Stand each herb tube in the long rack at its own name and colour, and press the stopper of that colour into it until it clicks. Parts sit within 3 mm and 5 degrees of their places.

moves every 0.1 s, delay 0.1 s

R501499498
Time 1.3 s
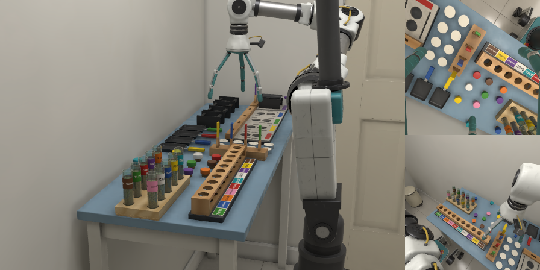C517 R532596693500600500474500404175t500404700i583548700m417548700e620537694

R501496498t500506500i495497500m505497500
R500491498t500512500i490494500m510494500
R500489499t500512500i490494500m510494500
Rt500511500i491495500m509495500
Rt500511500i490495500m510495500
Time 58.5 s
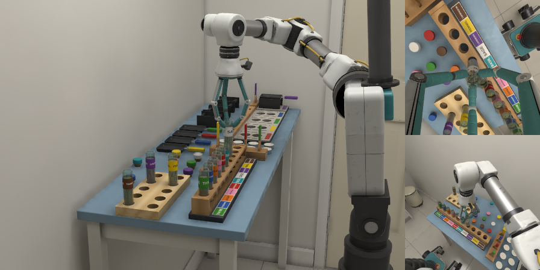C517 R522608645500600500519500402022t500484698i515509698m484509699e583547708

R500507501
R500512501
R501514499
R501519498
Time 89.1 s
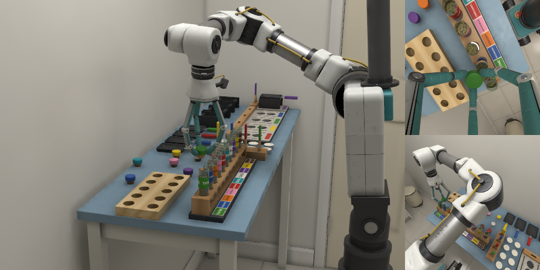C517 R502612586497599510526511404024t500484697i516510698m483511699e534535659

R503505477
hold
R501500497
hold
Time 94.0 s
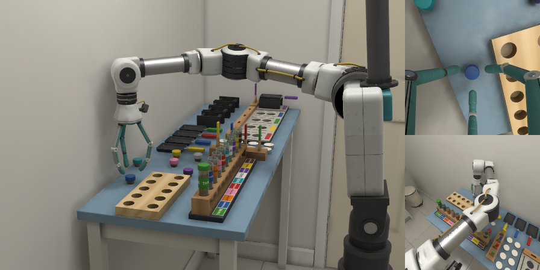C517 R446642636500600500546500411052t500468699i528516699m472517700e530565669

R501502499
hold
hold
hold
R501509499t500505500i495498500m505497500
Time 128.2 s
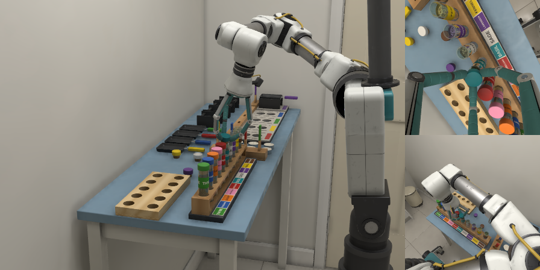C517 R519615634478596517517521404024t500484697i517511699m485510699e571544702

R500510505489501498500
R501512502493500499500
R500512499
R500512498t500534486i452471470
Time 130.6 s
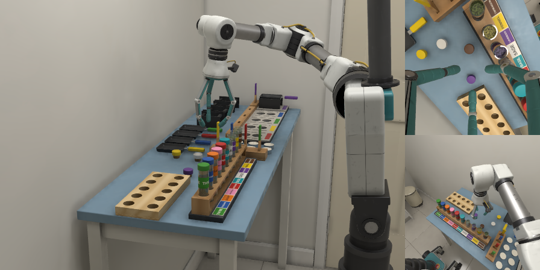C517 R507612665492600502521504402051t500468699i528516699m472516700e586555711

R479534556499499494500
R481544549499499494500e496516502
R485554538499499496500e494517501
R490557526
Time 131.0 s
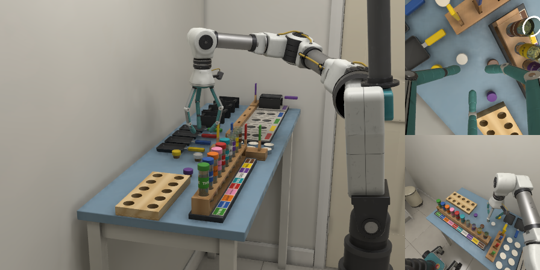C517 R500627683500600500522500403051t500468699i528516699m472516700e584561712

R495551515501499500500
R498539507501499501500
R499522501
hold
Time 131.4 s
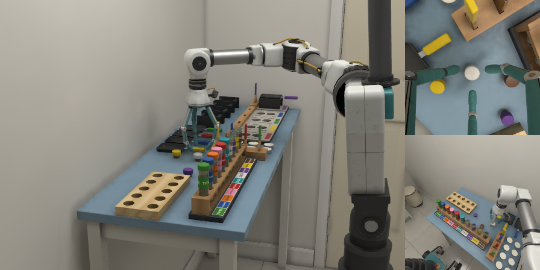C517 R498642688500600500523500403051t500468699i528516699m472516700e584566712

hold
hold
hold
R501510499t500505500i496497500m505497500
R501519499t500511500i491495500m510494500
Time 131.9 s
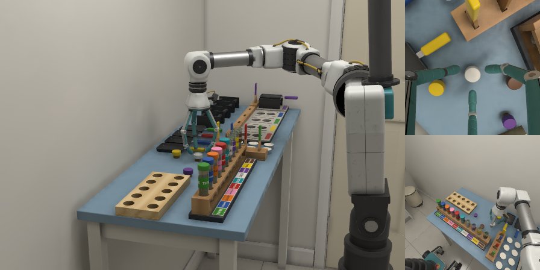C517 R498643687500600500523500403049t500469699i527515699m473516700e584566712

R501519499t500512500i490494500m511494500
Rt500510500i490495500m509495500
Rt500510497i488493496m513492495
R501498498t500524490i470483486m531482485
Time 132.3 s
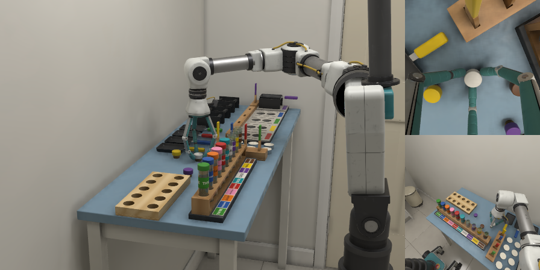C517 R498648687500600500523500403028t500481700i518511700m482510700e584568713

R501492498t500537482i453473473m547473472
R501482498t500539482i451472471m549472470
R502465495501500500500t500537483i451470470m549471470
R504452492502500500500t500535484
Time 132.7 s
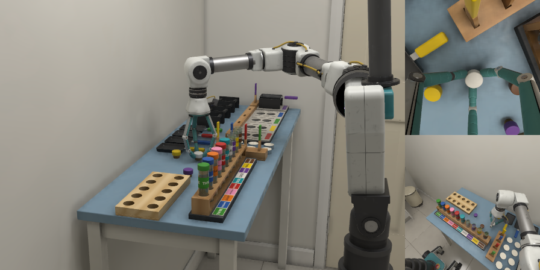C517 R498645687500600500523500403024t500484697i517511699m484510699e584567713

R507443485503501500500e501479498
R511442478503501501500m549472470e502478498
R516446470503502500500e503478497
R520452463503502500500
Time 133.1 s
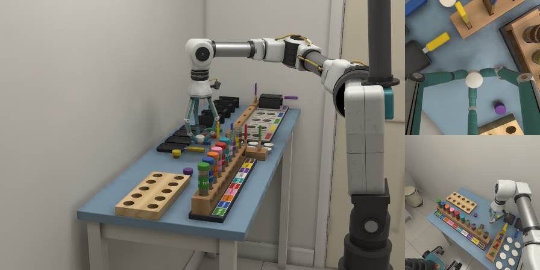C517 R501627683499600503523503403024t500484697i517511699m484510699e585559712

R524461456503502500500
R526468451503502500500
R529478446503502500500
R530485445503502500500
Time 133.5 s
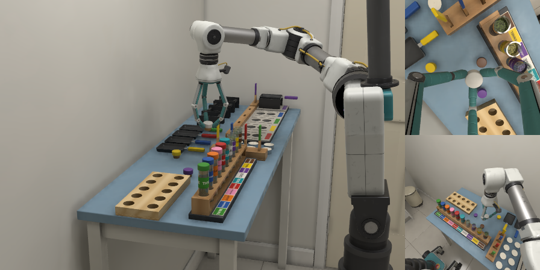C517 R510613666498600508520508402024t500484697i517511699m484510699e583554710

R529492444502502500500
R528497447502502500500
R523502457502502500500t500535485m550473470
R516505470502502500500e490494494
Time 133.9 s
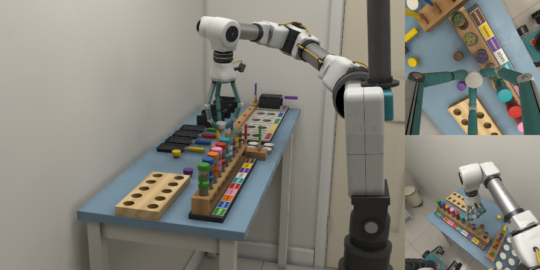C517 R520612648498599511517511402024t500484697i517511699m484510699e578550707

R509505483e496496497
hold
hold
hold
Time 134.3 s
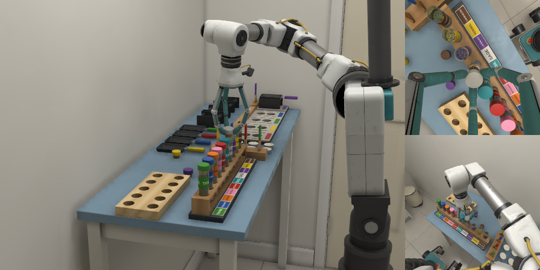C517 R522613645498599512516512402024t500484697i517511699m484510699e577548706

hold
R500501500
R500504500
R500507500
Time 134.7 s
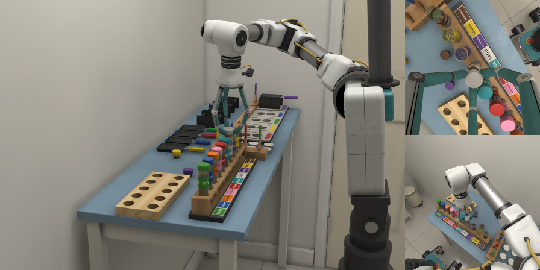C517 R522614645498599512516512402024t500484697i517511699m484510699e577549706

R500509500499500500500
R500509502494500499500t500534485i450470469
R500509504488500498500
R500510504489500499500
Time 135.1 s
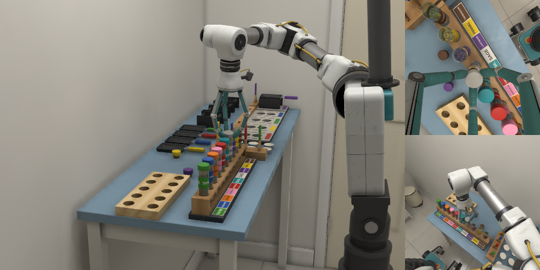C517 R521617645499600506516506402024t500484697i517511699m484510699e579552708

R501512502
R501512499498500500500
R500512498
R500512499t500537483i452472472m548471471
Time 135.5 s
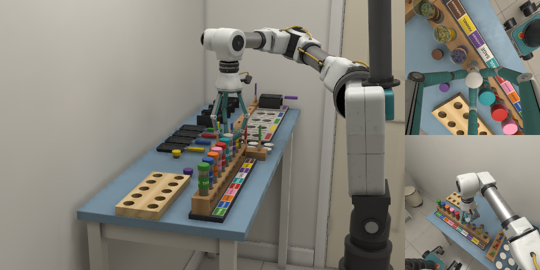C517 R522619645500600499516500401024t500483697i517510698m484510698e582555710

hold
hold
R500505500t500520493i474485489m526485489
R501500500t500499500i500499500m501500500
R501499499t500499500i501500500m499500500
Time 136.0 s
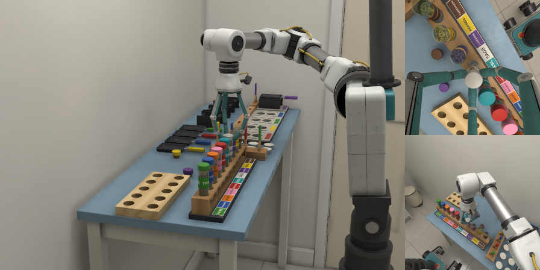C517 R521619646500600499516499401025t500483697i518510698m484509698e582555710

Rt500499500i501500500m499500500
Rt500499500i501500500m499500500
R501497498t500498500i501501500m499501500
R500490498t500489501i507504500m491505500
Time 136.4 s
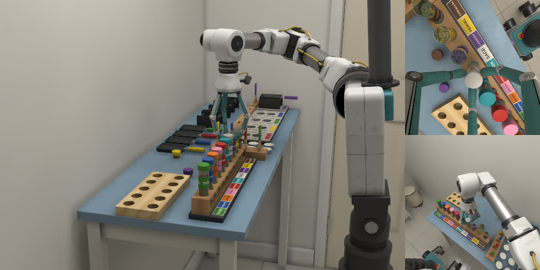C517 R522619646500600500516500401030t500480697i520511699m481511699e582555710

R498482499t500488502i508505501m491506501
R491474500t500492502
R482473501500499500500
R466482503m499500500e481491490
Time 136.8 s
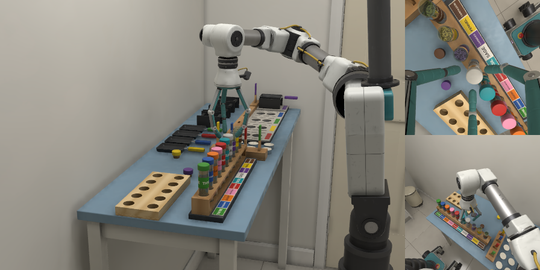C517 R520613646500600500516500401051t500468699i528516699m473516700e580553709

R453496506501498500500e474495488
R446513507501498500500t500499500e471501488
R447527507501497500500
R455540505
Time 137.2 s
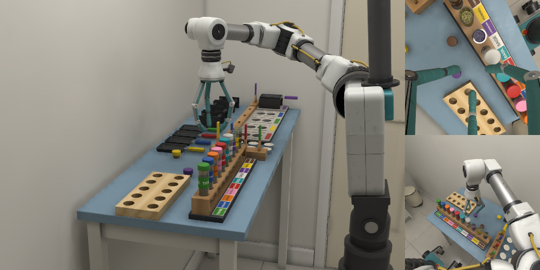C517 R504613648501600500519500402052t500468700i528516699m472516700e569552704

R466550504500498501500
R477557503500498501500
R486558502500497502500
R493548500
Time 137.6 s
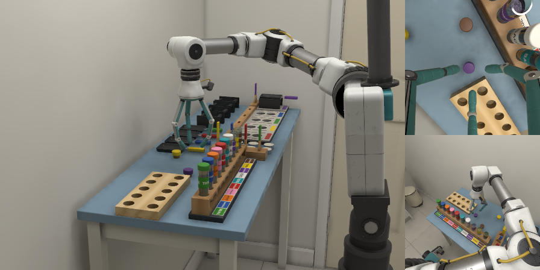C517 R492630650501600500521500402052t500467700i528516699m472516700e563559702

R498535499500498501500e499514502
R500519499
hold
hold
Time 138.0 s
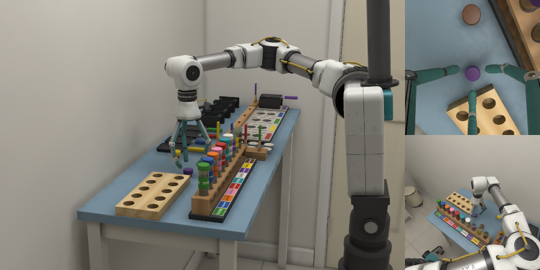C517 R491642650500600500523500403052t500467700i528516699m472516700e562563702

hold
hold
R501510498t500506500i495497500m505497500
R501519498t500511500i490494500m510494500
R501519499t500512500i490494500m511494500
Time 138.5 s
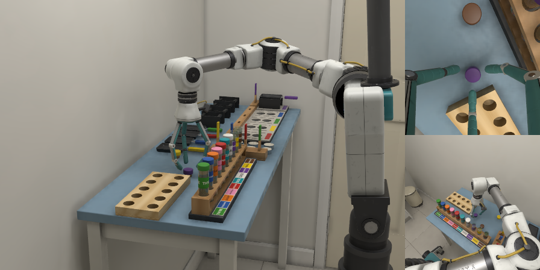C517 R491644650500600500523500403045t500471700i525515699m475515700e562564702

Rt500506500i495497500m505497500
Rt500511497i487493496m513492496
R501498498t500525490i468482485m531482485
R501490498501499500500t500538482i453473472m547473472
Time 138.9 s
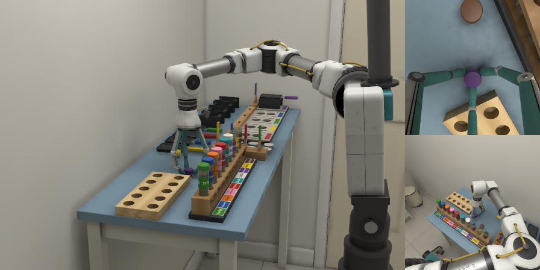C517 R491648650500600500523500403025t500482698i517510699m483509699e562565702

R501479498502499501500t500539482i451471470m549472470
R503460498503500501500t500537483
R507445499503500501500t500536484i451469470m549472470
R512435500503501500500e511472501
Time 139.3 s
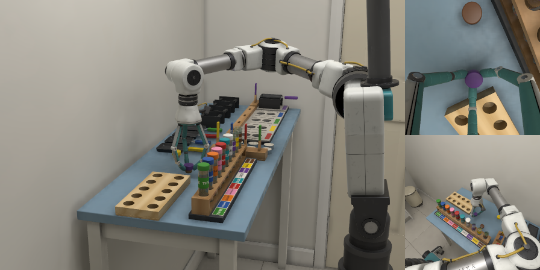C517 R491637650499600502524503403024t500484697i516511699m484510699e563561702

R518433501503501500500e516471503
R528436503503502500500
R537442504503502500500
R549454506503502500500
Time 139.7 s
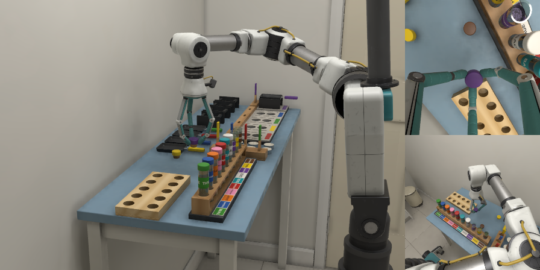C517 R500616651498600506522506403024t500484697i516511699m484510699e569551703

R556466507503502500500
R560483508503501500500t500535484m550473470
R557497507503501500500
R542511505503502500500e533508513
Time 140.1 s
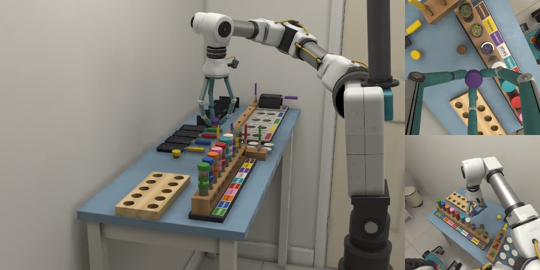C517 R516608655497600509521509403024t500484697i517511699m484510699e583551709

R525518502503502500500
R510515499
hold
R501502498501500499500
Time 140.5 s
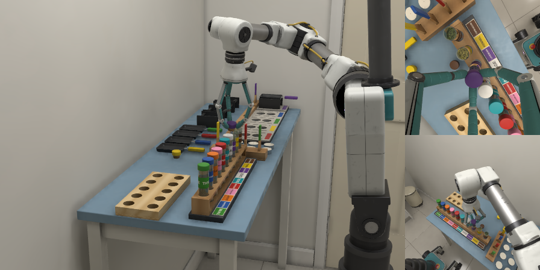C517 R525613656497599512519512403024t500484697i517511699m484510699e587552711

hold
hold
R501498499
R501500499
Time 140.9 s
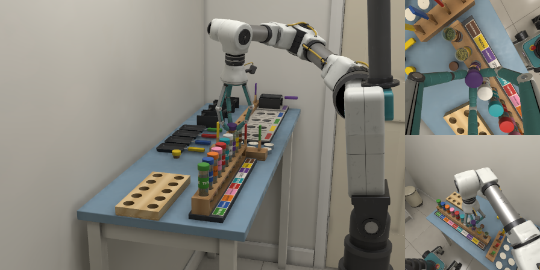C517 R525613656498599512519513403024t500484697i517511699m484510699e587552711

R501502499
R500505499
R500508499
R500509501496500500500t500534485i451469469m550474470
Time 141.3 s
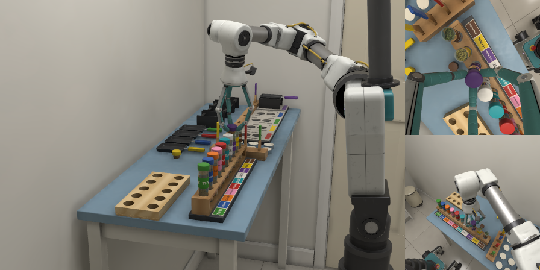C517 R525615656498599512519512403024t500484697i517511699m484510699e587552711

R500509503490500499500
R500509504488501498500
R500511503491501498500
R500512500i450471470
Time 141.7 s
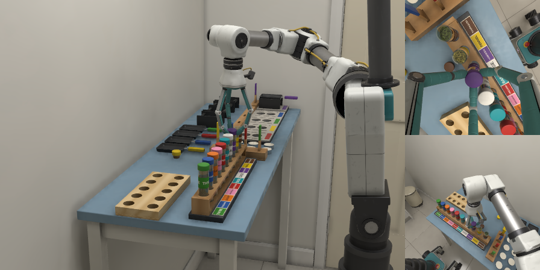C517 R525618657500600501518501402024t500484697i518510699m485511698e591557713

R500511499
R501511499
Rt500537483i450472471m546471472
hold
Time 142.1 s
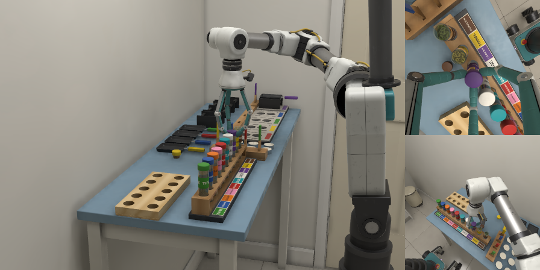C517 R525619656500600500518500402024t500483697i518509698m485510698e592558713

hold
R501504500t500520493i473485489m525485489
R501500499t500500501i500500501m501500500
R501499499t500499500i501500500m500501500
Rt500498500i501500500m499500500
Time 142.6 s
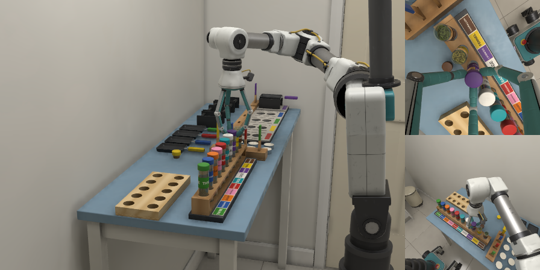C517 R525619657500600500518500402028t500481698i520510699m484512698e592558713

Rm499500500
R502497498t500498500i501501500m499501500
R501490499t500489501i507505500m491505500
R499482500t500488502i508506501m490505501
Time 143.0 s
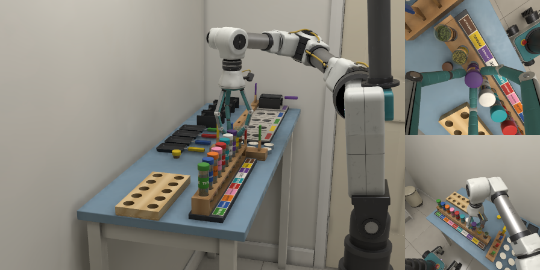C517 R525619657500600500518500402032t500479697i522511699m482512698e592558713

R491474507500499500500t500492501i505504500m492503501
R481472515t500498501
R468480526500498500500e493492497
R459490535
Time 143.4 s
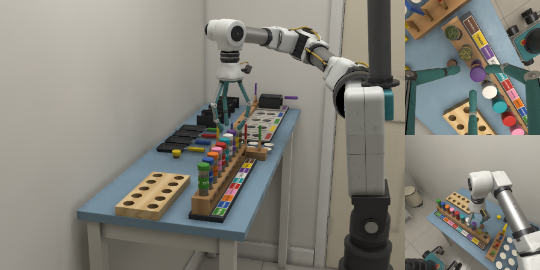C517 R521611660500600500519500402051t500468699i528516699m473516699e589555712

R454499540t500499500m499500500
R452504542501498501500
R453508541501498501500
R453513541501498501500
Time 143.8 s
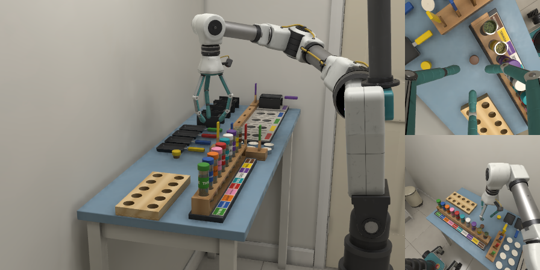C517 R505611674501600499521499402052t500467699i528516699m472516699e583555710

R455519539
R457527537501498501500
R462535533
R468543528501498501500e480516494
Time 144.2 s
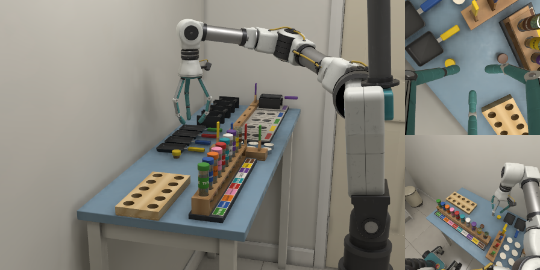C517 R489618687501600499523499403052t500467699i528516699m472516699e573558707

R475550521501498501500e482517495
R483553515
R490546508501498501500
R496533503
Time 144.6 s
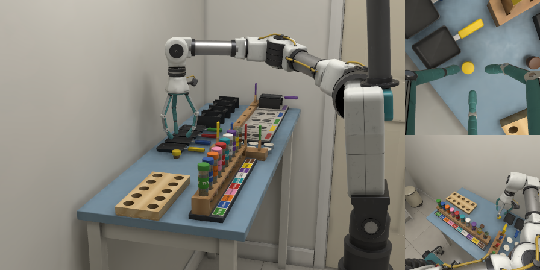C517 R480636695501600500525499403052t500467699i528516699m472516699e568564706

R499518500
hold
R501501499
hold
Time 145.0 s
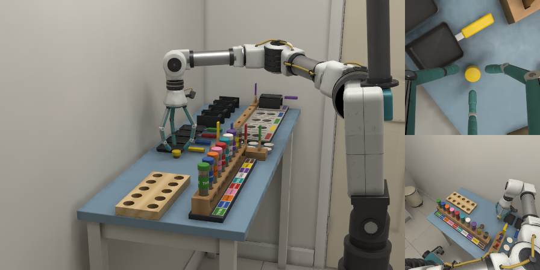C517 R479643696500600500526500404052t500467699i528516699m472516699e568566706

hold
R501510499t500506500i496498500m504497500
R501519498t500511500i491495500m509495500
R501519498t500512500i490494500m510494500
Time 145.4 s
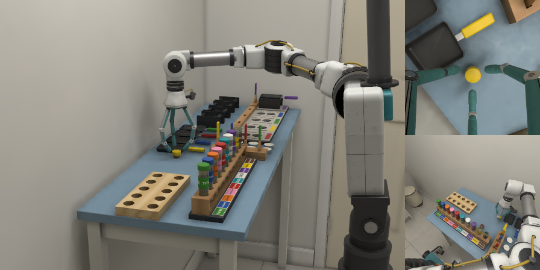C517 R479647696500600500526500404037t500476700i522513699m478513699e568567706

Rt500510500i490494500m510494500
Rt500505500i496498500m504498500
R501497499t500507497i492496497m508495497
R501491499t500522491i473484488m528484488
